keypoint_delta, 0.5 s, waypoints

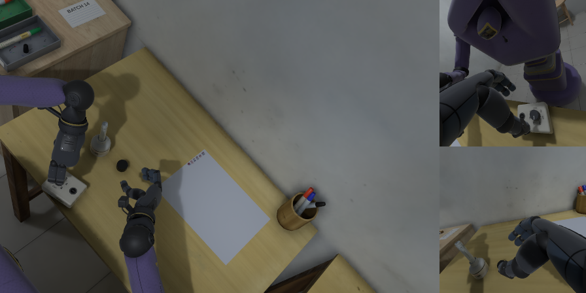R 137 1082 465, -46 56 69, 83 0 55, 45, tips 16 10 106, 26 70 106, 7 70 106. L -49 1093 482, -1 100 1, 3 -1 100, 64, tips 17 0 106, 26 -80 107, 7 -80 107. Camera 1231, 28 84 46, 95 -32 0

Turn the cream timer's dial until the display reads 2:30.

R499500500505501502497501497t500500500i500499500m500500500 L501569500499499480500499519t500490500i500510500m500510500
